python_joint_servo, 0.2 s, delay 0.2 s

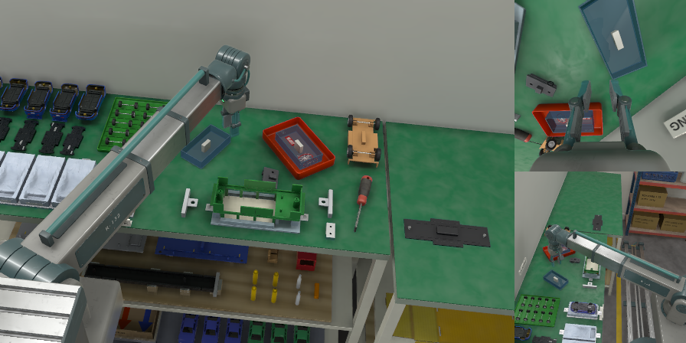R joints 24 93 132 132 0 -92 29, 711 -297 93, 0 0 -100, 80 59 0, 30. Torso joints 599. Base. Camera -562 -425 1337, 67 2 -74, 9 -99 5
arm.servo_j([0.423, 1.615, 0.132, 0.132, 0.001, -1.610, 0.513])
arm.gripper.move(0.030)
torso.move(0.599)
base.move(0.000, 0.000, 0.000)

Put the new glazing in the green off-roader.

arm.servo_j([0.343, 1.608, 0.116, 0.116, -0.001, -1.602, 0.199])
